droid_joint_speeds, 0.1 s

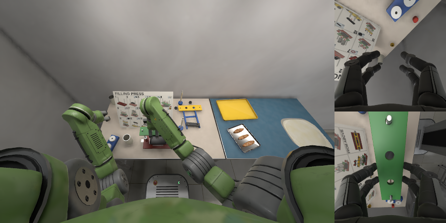R joints -40 -14 72 53 124 144 -17, 399 76 1026, -1 1 -100, -100 0 1, 52, tips 18 -34 146, 18 34 146, -18 34 146, -18 -34 146. L joints 29 -27 54 103 136 125 47, 441 401 1092, 43 25 -87, -50 87 0, 45, tips 18 31 147, 18 -31 147, -18 -31 147, -18 31 147. Torso joints 838. Base. Camera 104 1 1673, 56 0 -83, -1 -100 0

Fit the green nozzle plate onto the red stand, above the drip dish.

[0.00, 0.00, 0.00, 0.00, 0.00, 0.00, 0.00, 0.71, 0.000, 0.000, 0.000, 0.000, 0.000, 0.000, 0.000, 0.000, 0.000, 0.000, 0.000, 0.000, 0.00, 0.00, 0.00, 0.00, 0.00, 0.00, 0.00, 0.64, 0.000, 0.000, 0.000, 0.000, 0.000, 0.000, 0.000, 0.000, 0.000, 0.000, 0.000, 0.000, 0.000, 0.000, 0.000, 0.00]
